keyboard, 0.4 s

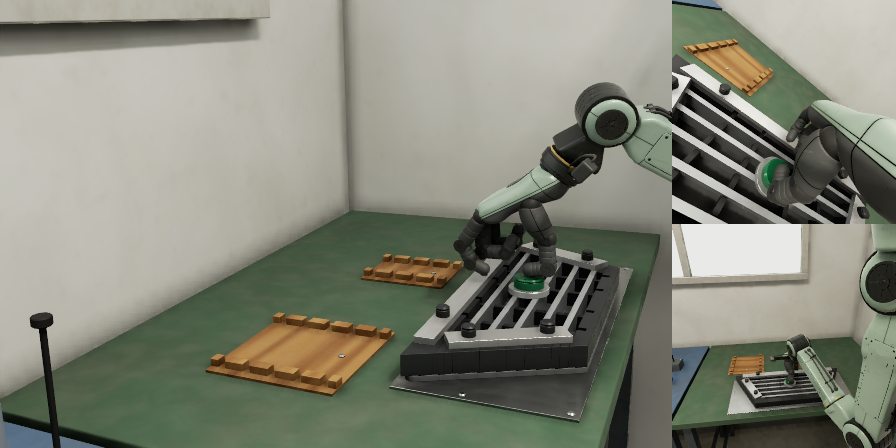R 231 358 1050, 1 100 -1, -90 1 43, 27, tips 21 25 126, 22 90 131, 8 53 90, -13 49 80. Base. Camera 417, -1 25 97, 100 4 0

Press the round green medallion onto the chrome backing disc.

> r5 z3 thumb 0 -1 2
